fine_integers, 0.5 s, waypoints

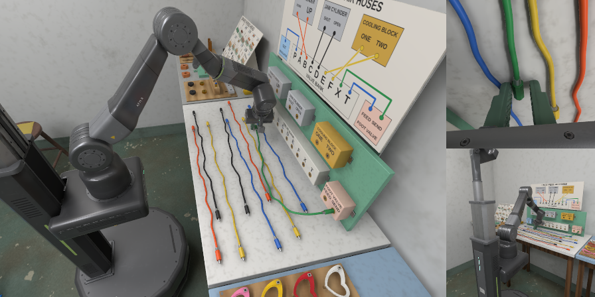R 686 93 816, 13 41 -90, -96 29 -1, 21. Base. Camera 278 -635 1439, 24 70 -68, 94 -33 0
68601,9340,81630,-16438,22100,3683,2067,0,0,0

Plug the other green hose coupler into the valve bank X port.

68692,9381,82732,-16249,22261,3634,0,-3,2,0
